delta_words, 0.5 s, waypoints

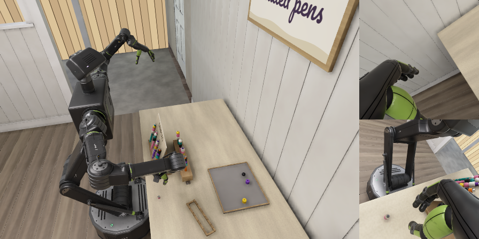R -129 924 711, 0 100 1, -73 0 69, 25, tips 15 27 124, 23 67 126, 6 67 125, -10 40 66, -21 39 59. L -273 687 1552, 0 100 0, -96 0 -29, 96, tips 15 12 123, 21 -106 124, 4 -106 125, -13 -107 122, -28 -104 102. Base. Camera 1035, -3 62 79, 100 5 0

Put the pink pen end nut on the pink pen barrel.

R left 22 down 62 near 22 ccw 14 close 1t500500500i501500499m500500500r500500500l500500500 L right 0t500500500 B500500500
